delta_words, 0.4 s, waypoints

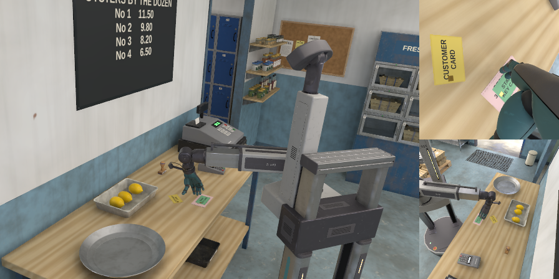R -18 939 1661, 4 86 -51, 37 46 81, 93, tips 14 -36 105, 21 131 99, 4 132 103, -12 132 100, -32 124 76. Camera 1895, 3 35 94, 100 -9 0

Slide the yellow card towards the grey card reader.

R left 43 down 23 near 25 tipaway 15 ccw 22 tipright 1t500500500i500500500m500500500r500500499l500500500
